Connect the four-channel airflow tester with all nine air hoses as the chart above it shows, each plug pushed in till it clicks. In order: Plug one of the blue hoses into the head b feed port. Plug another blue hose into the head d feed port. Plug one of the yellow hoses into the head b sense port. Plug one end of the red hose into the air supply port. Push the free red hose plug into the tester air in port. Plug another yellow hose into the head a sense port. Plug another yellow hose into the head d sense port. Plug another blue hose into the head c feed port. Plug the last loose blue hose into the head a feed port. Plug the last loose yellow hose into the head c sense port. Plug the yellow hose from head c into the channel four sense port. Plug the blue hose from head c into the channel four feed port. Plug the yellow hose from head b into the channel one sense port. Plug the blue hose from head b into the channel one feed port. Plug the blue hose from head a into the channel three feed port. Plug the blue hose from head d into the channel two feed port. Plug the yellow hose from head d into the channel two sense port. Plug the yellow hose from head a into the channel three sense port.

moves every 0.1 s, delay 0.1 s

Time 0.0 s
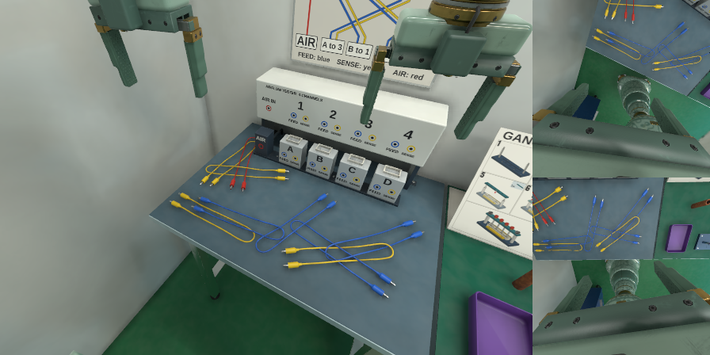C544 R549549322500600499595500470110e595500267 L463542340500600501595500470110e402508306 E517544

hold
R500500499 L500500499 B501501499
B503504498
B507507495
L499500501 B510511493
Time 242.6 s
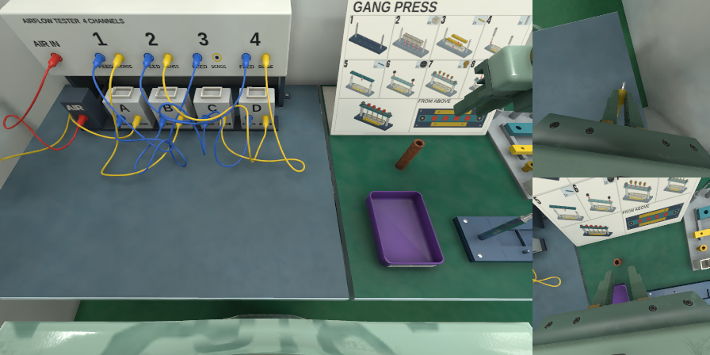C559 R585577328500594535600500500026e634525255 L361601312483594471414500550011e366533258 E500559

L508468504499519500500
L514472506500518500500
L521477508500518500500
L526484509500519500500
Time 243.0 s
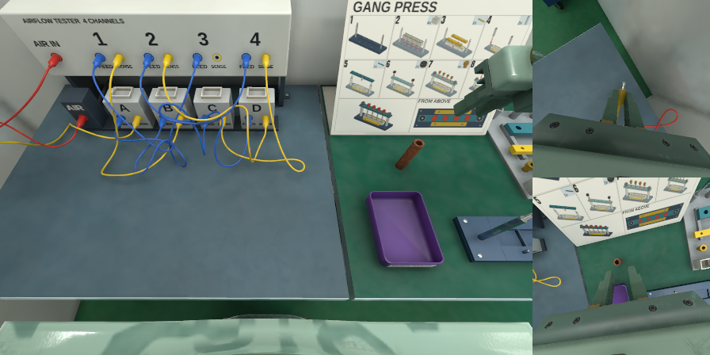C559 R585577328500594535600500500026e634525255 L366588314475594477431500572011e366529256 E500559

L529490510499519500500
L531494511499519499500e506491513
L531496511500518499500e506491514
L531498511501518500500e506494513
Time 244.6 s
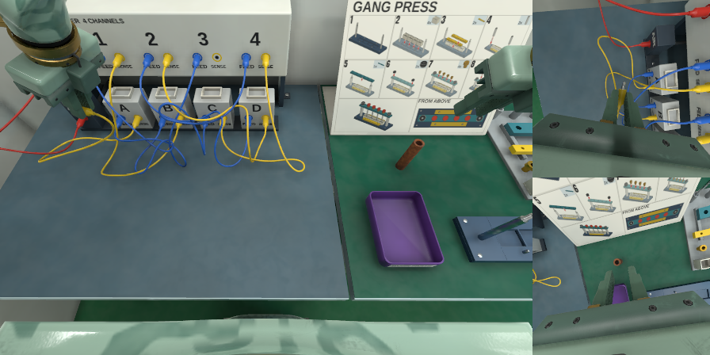C559 R585577328500594535600500500026e634525255 L421580334468594512537500593011e382518281 E500559

L533498511500519499500
L533497511500519499500
L533497511500519499500
L532497511501518499500
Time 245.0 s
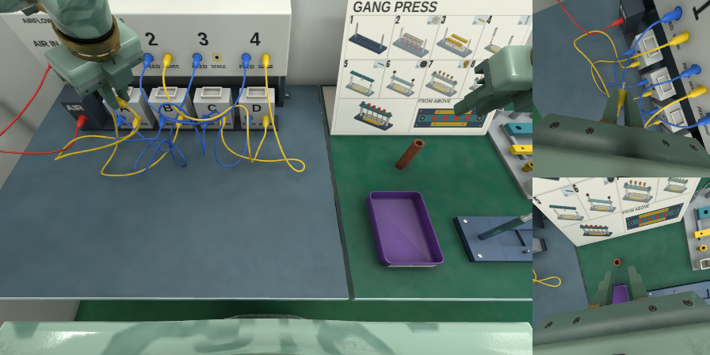C559 R585577328500594535600500500026e634525255 L435580339473594520562501579011e389517288 E500559

L533497510501518499500
L534497510500519500500
L533497511500519500500
L533497511500519499500
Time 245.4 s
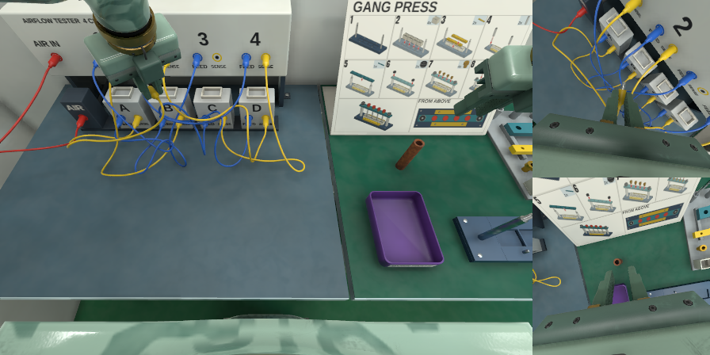C559 R585577328500594535600500500026e634525255 L450578344479594527581501559011e397515294 E500559

L533497510500519499500
L532498511501519499500
L532499514501519499500
L529501518500518500500
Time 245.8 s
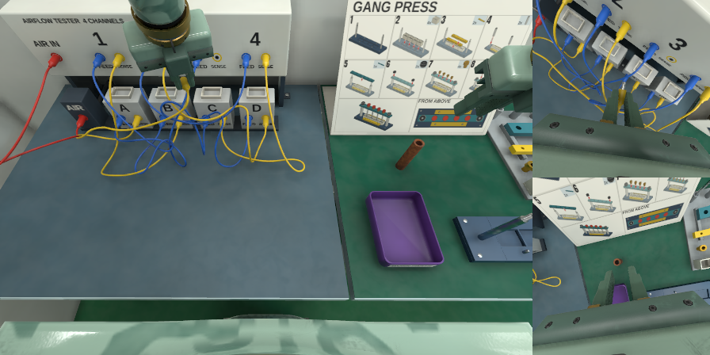C559 R585577328500594535600500500026e634525255 L464578349489594532595500533011e405515298 E500559

L524504522500518500500
L518509527501518499500
L509513532501515499500
L503512527501510499500
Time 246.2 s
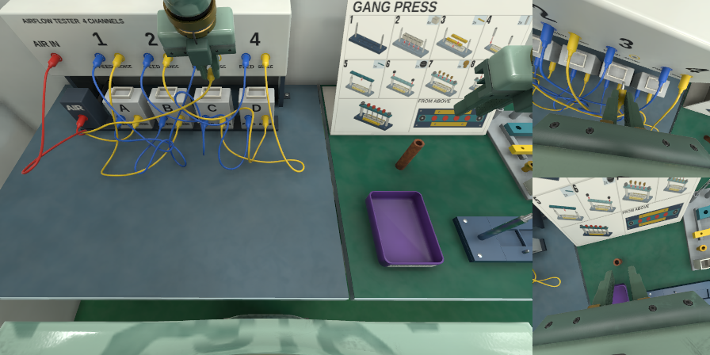C559 R585577328500594535600500500026e634525255 L474581361498594533600500504011e415520304 E500559

L500506514501505500500
hold
hold
hold
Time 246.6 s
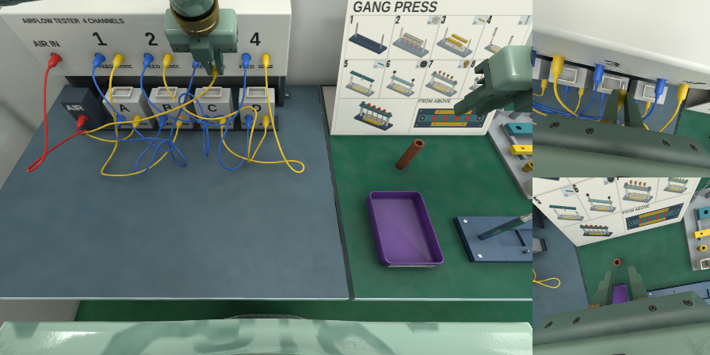C559 R585577328500594535600500500026e634525255 L474583365500594534600500499011e416522304 E500559

hold
hold
hold
hold
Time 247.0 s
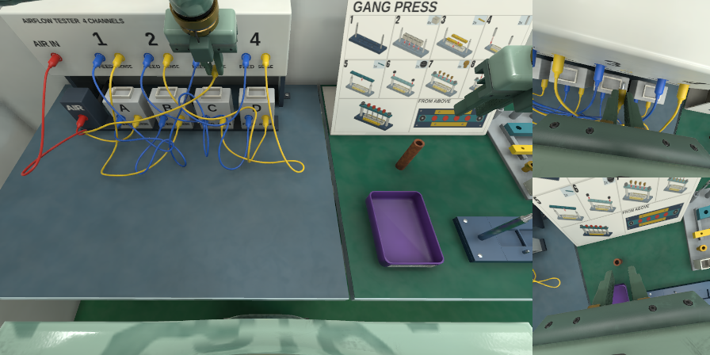C559 R585577328500594535600500500026e634525255 L474583365500594534600500500011e416521304 E500559

hold
L500498505501500500500
L500497509
L501498510501501500500
L500499509
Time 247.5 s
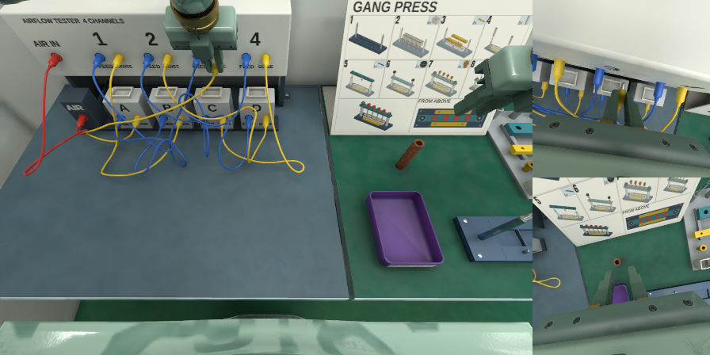C559 R585577328500594535600500500026e634525255 L474583367500594535600500500011e417522305 E500559

L500500508
L500500508
L500499509
L501500511
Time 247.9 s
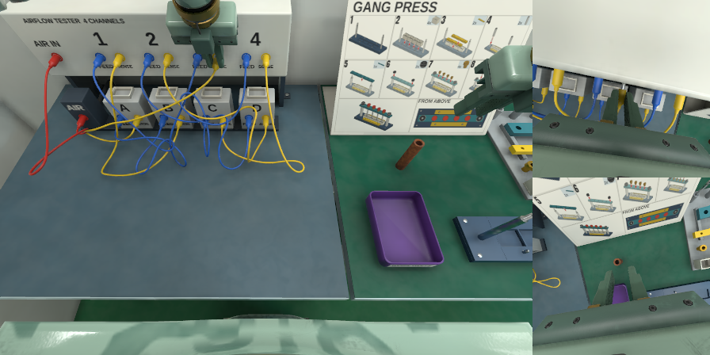C559 R585577328500594535600500500026e634525255 L474582371500594535600501499011e419522306 E500559

L501500510
L501500510
L501500507
hold
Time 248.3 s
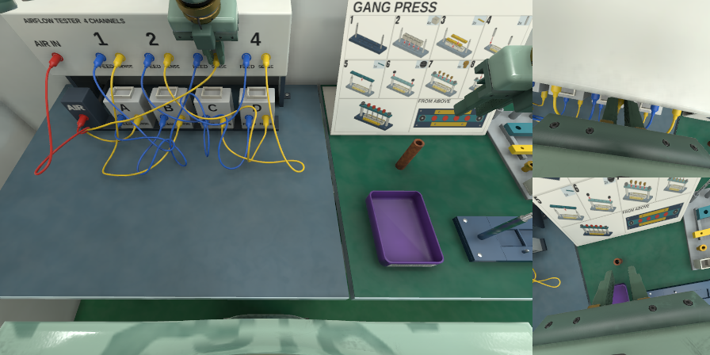C559 R585577328500594535600500500026e634525255 L474582373500594534600501499011e421523306 E500559

L501500504
L501500501
hold
L501500501
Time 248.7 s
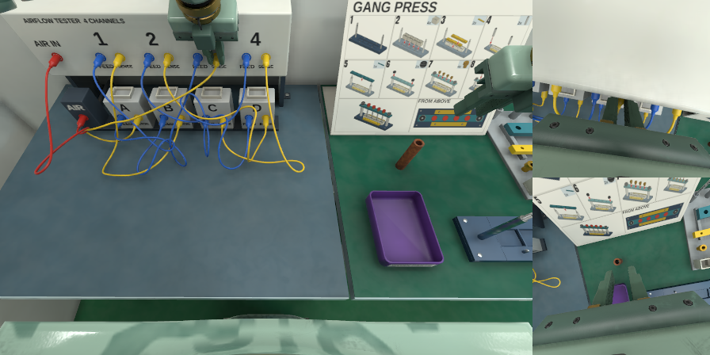C559 R585577328500594535600500500026e634525255 L474582373499594535600501499011e420523306 E500559

hold
hold
L501500501501500500514
hold
hold
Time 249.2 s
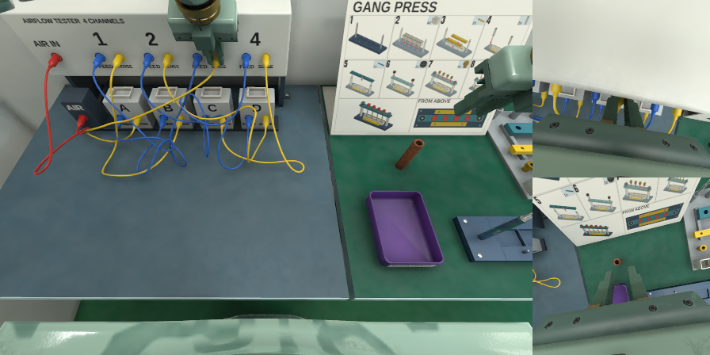C559 R585577328500594535600500500026e634525255 L474582373499593536600501499024e420523306 E500559

hold
L500493495
L500482488
L500477476
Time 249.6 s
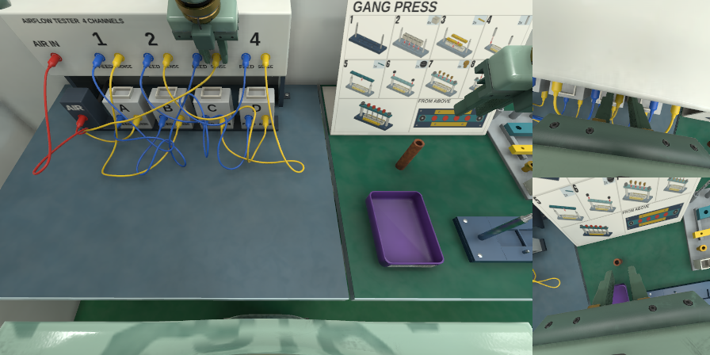C559 R585577328500594535600500500026e634525255 L474581371499593536600501499025e420522305 E500559

L499480461
L494487453499500499500e472489487
L485493453e468494485
L473497459e464495481
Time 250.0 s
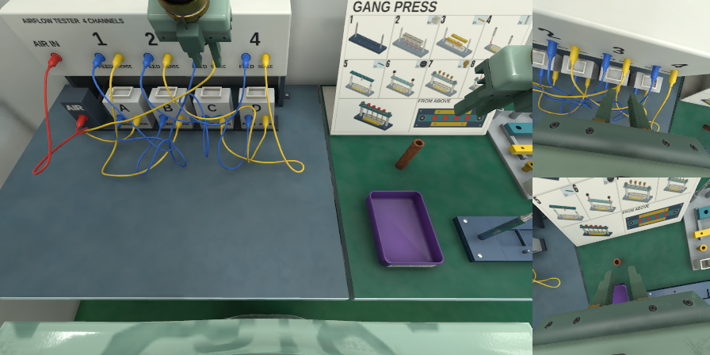C559 R585577328500594535600500500026e634525255 L472573355500593536600500499025e411515301 E500559

L462500468e460499477
L454501476e459503473
L451503481
L449503484
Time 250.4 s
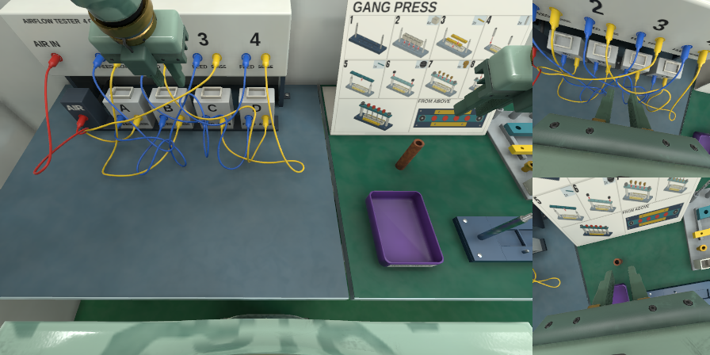C559 R585577328500594535600500500026e634525255 L456573343501593536600500499025e394515291 E500559

L449503485499499501500
L449503484
L449502484
L449502485
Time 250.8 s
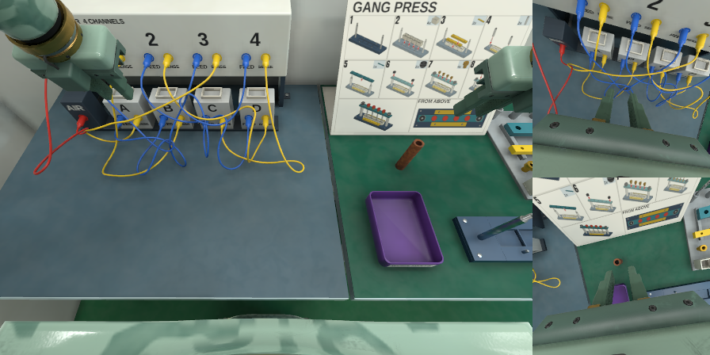C559 R585578328500594535600500500026e634525255 L434575336500594535600500500025e377519276 E500559

L449503485
L461503488
L480502493
L495500498499500501500
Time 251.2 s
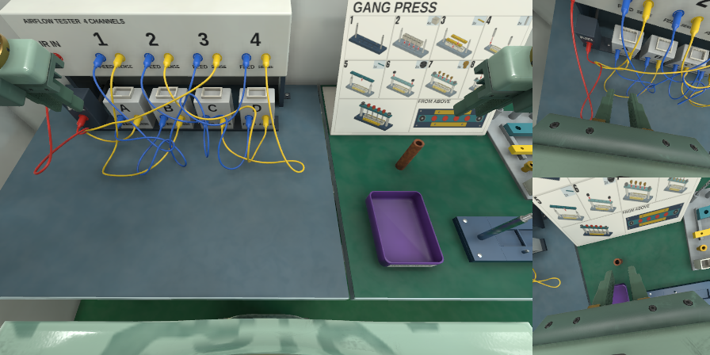C559 R585577328500594535600500500026e634525255 L416576331501594535600499500025e367525259 E500559

hold
hold
hold
hold
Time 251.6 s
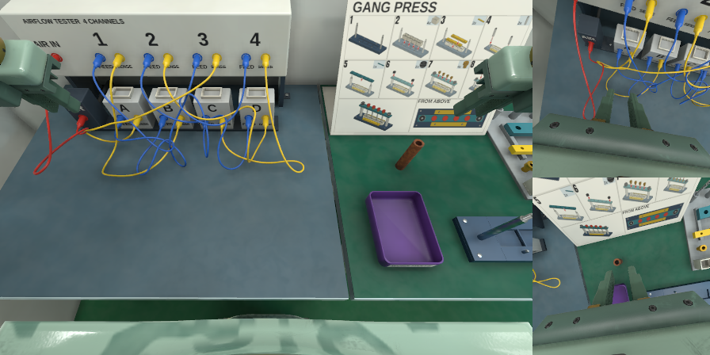C559 R585578328500594535600500500026e634525255 L415576330500594534600500499025e367525258 E500559

hold
hold
hold
hold
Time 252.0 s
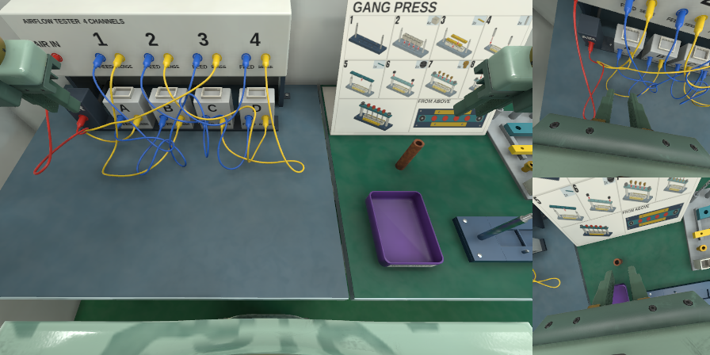C559 R585578328500594535600500500026e634525255 L415576330500594534600500500025e367525258 E500559

hold
hold
hold
hold
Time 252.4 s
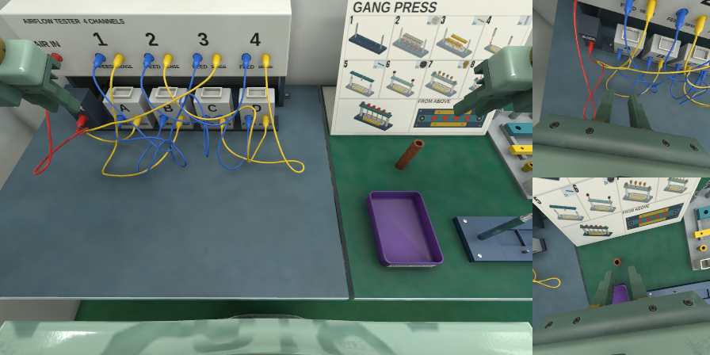C559 R585578328500594535600500500026e634525255 L415576330500594534600500500025e367525258 E500559

done
